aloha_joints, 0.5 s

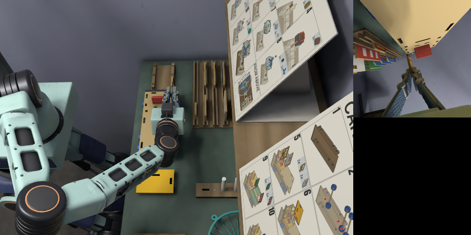R joints 69 83 64 120 -2 36 -111, 410 168 117, 0 95 -30, -100 0 0, 5. Torso joints 344. Base. Camera 515 -562 1024, -8 57 -82, 100 3 -7
[1.196, 1.450, 1.110, 2.098, -0.029, 0.632, -1.932, 0.04, 0.344, 0.000, 0.000, 0.000]

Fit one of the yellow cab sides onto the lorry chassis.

[1.192, 1.456, 1.100, 2.094, -0.036, 0.628, -1.936, 0.00, 0.344, 0.000, 0.000, 0.000]
